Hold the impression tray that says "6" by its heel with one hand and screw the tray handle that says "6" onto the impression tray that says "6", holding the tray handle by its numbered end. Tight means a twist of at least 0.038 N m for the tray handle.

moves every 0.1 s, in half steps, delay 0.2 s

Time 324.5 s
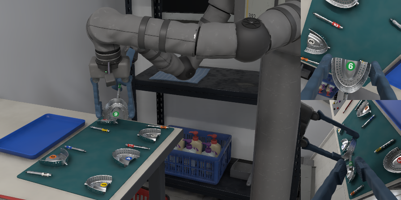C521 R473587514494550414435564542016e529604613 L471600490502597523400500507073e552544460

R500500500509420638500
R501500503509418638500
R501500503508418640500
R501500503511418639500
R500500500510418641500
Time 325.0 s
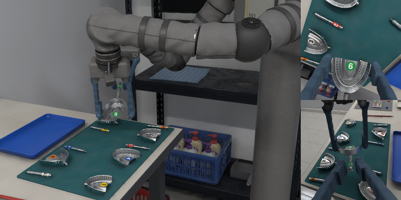C521 R473587513493551414401484499016e520597627 L471600490502597523400500507073e552544460

R500500500511418639500
R500500500511418639500
R499500502511418639500e468452540
R499500502510418641500e470452536
R499500502510418641500
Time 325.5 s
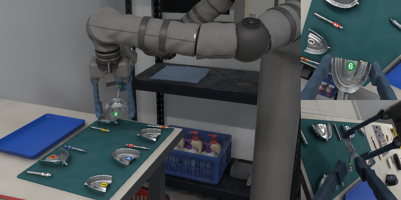C521 R473587514493551414470417453016e512587638 L471600490502597523400500507073e552544460

R500500500511418639500
R500500500511418639500
R500500500511418639500
R499500502511416639500
R499500502511416639500
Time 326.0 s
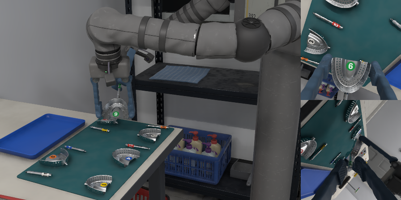C521 R473587514493551414564436457016e506577645 L471600490502597523400500507073e552544460

R500500500511416639500
R500500500510418641500
R500500500510418641500
R501500503511418639500
R502500501511418639500
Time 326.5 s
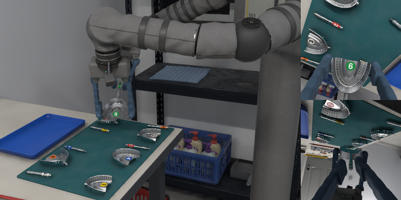C521 R473587514493551414593533512016e501567649 L471600490502597523400500507073e552544460

R500500500511418639500
R500500500510422632483
R499500502508442597500
R499500502504466556500
hold
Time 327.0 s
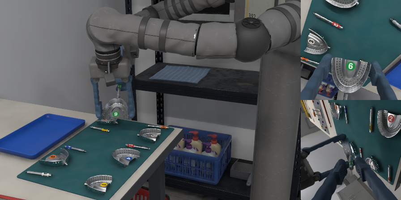C521 R473587514493550414510586550016e497558651 L471600490502597523400500507073e552544460

hold
hold
R500498500499504493500
R501498498497526458500
R501500498495550416500
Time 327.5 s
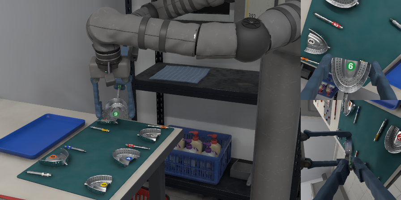C521 R473588514494550414482584551006e497556651 L471600490502597523400500507073e552544460

R501500498492570383500
R500502500489578366500
R500500500489580361500
R500500500489582361500
R500500500489582361500
